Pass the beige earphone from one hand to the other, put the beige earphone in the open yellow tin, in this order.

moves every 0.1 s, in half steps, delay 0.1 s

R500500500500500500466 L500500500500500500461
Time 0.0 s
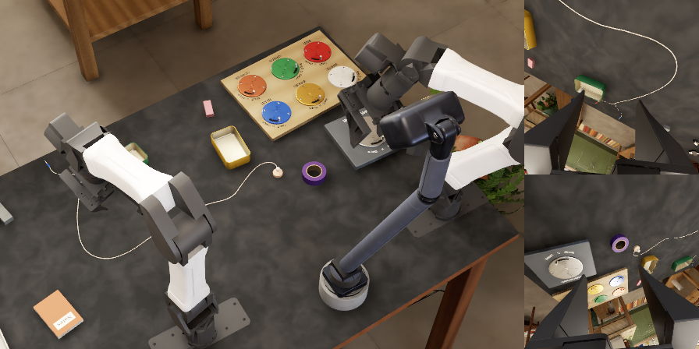C554 R557854533457590509424469443075 L432864506500592539428527436075

R498500501501496502500 L511502503503504503500
R494500505505490506500 L531504509506508506500
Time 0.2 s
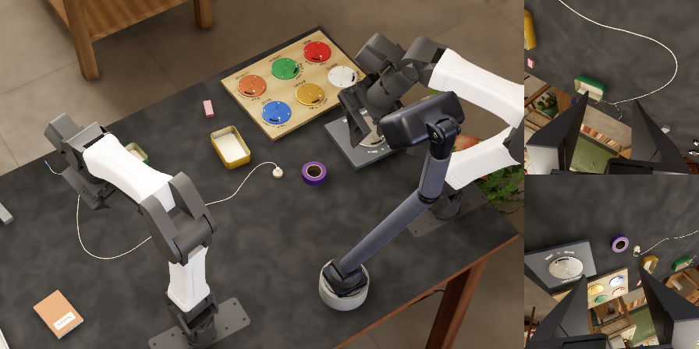C554 R557854533457590509424469443064 L432864506500592539428527436053

R489500509509482511500 L557506519514516510500
R484502512512472516500 L581508529518522516500
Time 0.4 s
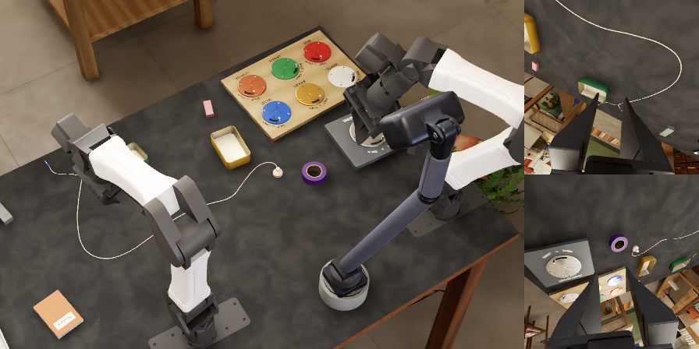C554 R557854534455589509426469440041 L436865507499591541425527439036

R478502516517464520500 L600510535523528520500
R475502520520456525500 L612512538525530522500
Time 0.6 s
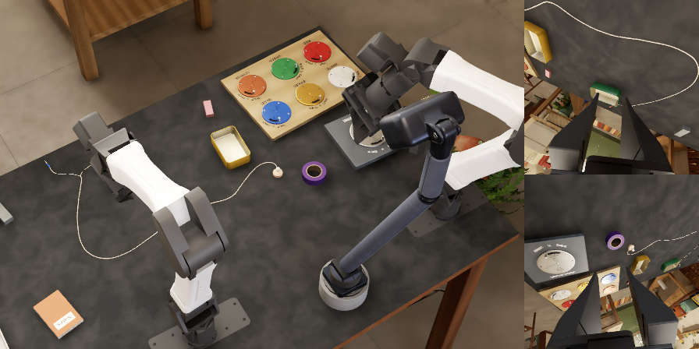C554 R555854535450586508434468432041 L444865510498588547419526447036

R473502521521452527500 L618514540527532523500
R473502521523450528500 L619512540527532523500
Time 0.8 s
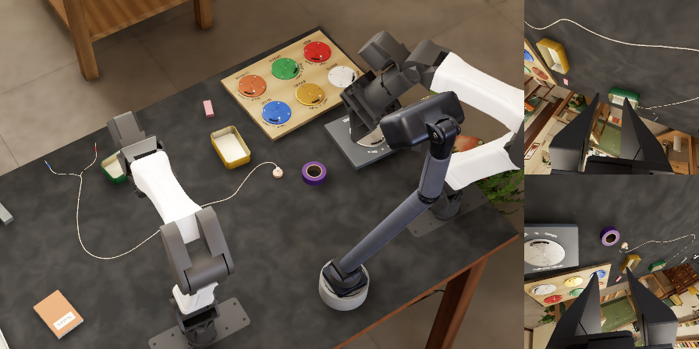C554 R553854537440580505451468419041 L457867514498582557411524462036

R472502523523452528500 L618512538527532523500
R472502523522452530500 L618512538528532523500
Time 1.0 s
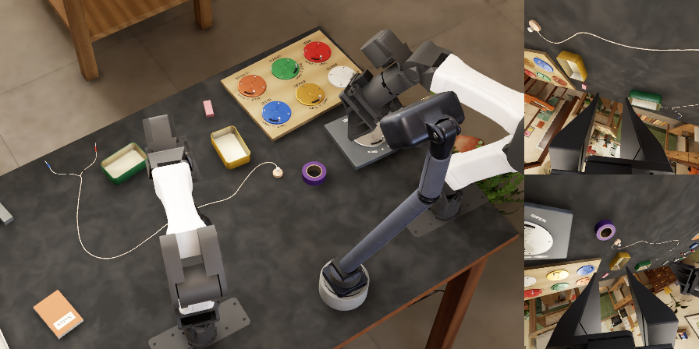C554 R550855539433574501467471410041 L468868518498577564406520474036

R473502521522450530500 L618512538528532523500
R473502521522450530500 L622512539528532523500
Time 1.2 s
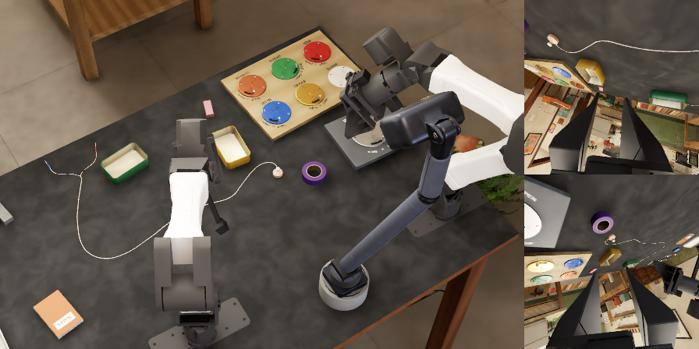C554 R548855541427568495483475405041 L479869521500571571402515486036

R475502522523450528500 L622516539525530522500
R475504522523450528500 L619524540521528521500
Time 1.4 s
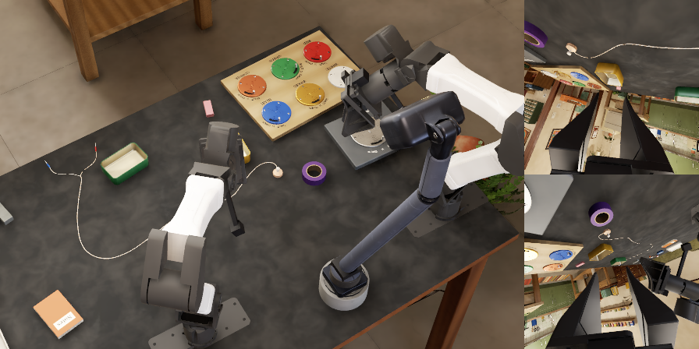C554 R546855543423563490496480402041 L488870524502566575401510494036

R476502518521454527500 L609534541514522517500
R478502516518458524500 L597544540505514510500
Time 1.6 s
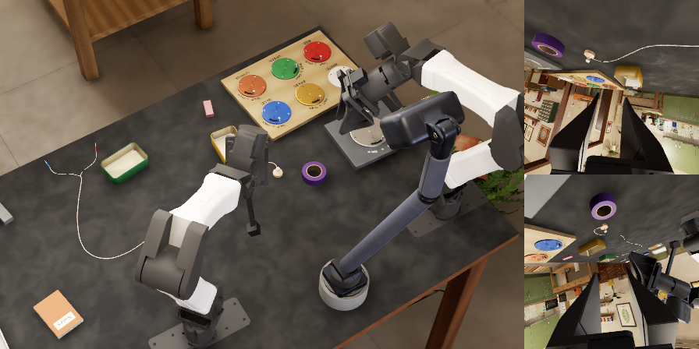C554 R544856545421558482514487402041 L499872528505561579400504503036

R481500513515466521500 L573544535498508506500
R484500510512474516500 L552536528495504503500
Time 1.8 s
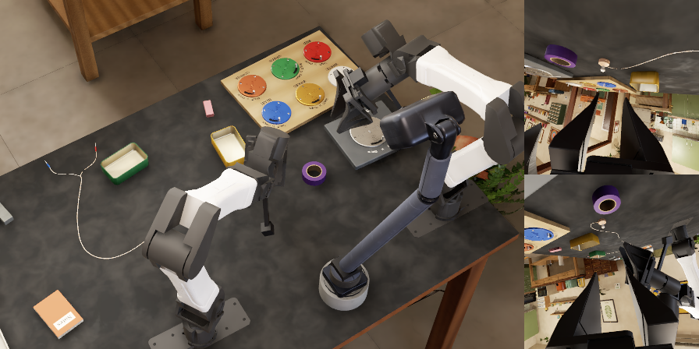C554 R542856547419553473529496404041 L509877532506562579400500508036

R490498505507484511500 L528522519
L514510510
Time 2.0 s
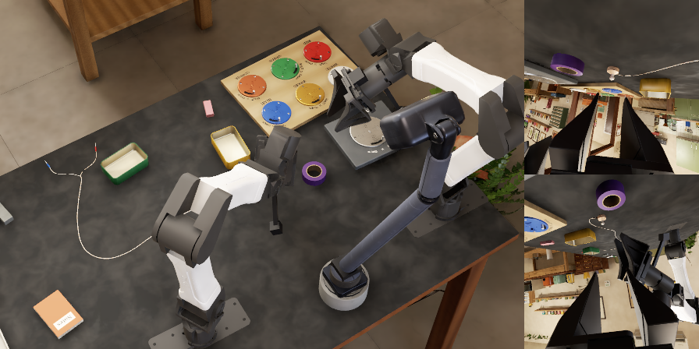C554 R541856547419551470534499406041 L511880533507563577400500509036

hold
hold
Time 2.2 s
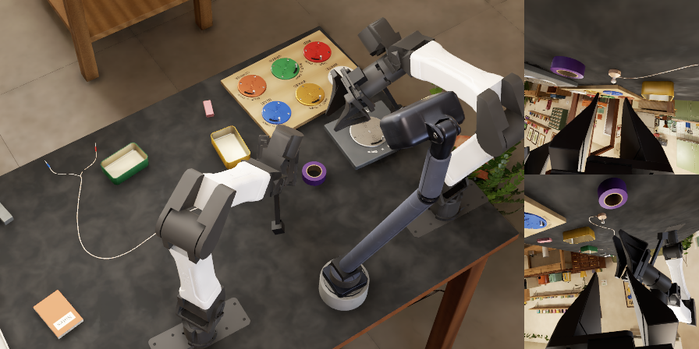C554 R541856547419550470535500406041 L512881534507563577400500509036

L503500505
L502508513500498500500
L503518526498498499500
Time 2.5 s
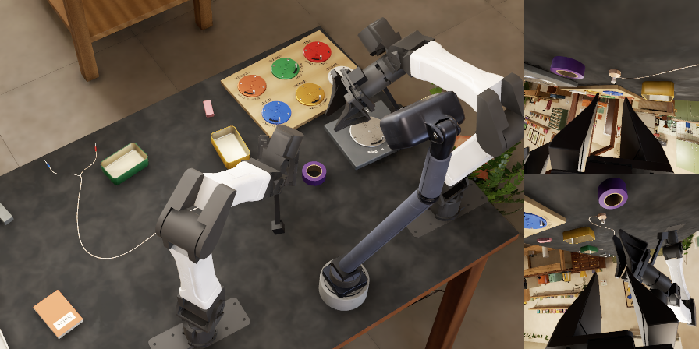C554 R541856547419550470535500406041 L512881534507563577400500509036

L503532539496500499500
L501540546494500498500
